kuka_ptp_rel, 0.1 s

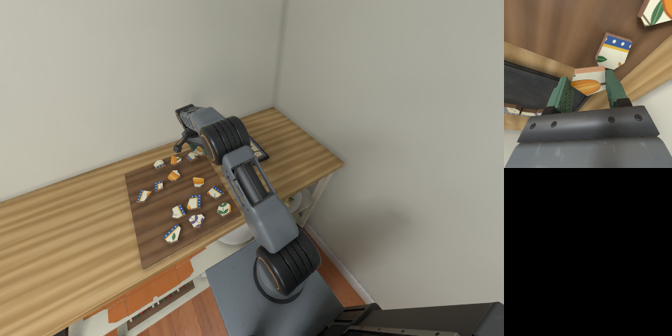R joints -4 50 64 -4 63 57, 652 29 64, 5 -5 -100, 79 62 0, 53. Torso joints 462. Base. Camera 7 128 646, 56 -33 -76, -51 -86 0

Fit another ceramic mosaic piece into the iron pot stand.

PTP_REL {A1 1.76, A2 -0.21, A3 0.33, A4 -0.16, A5 0.26, A6 6.17}
GRIP(49.5)
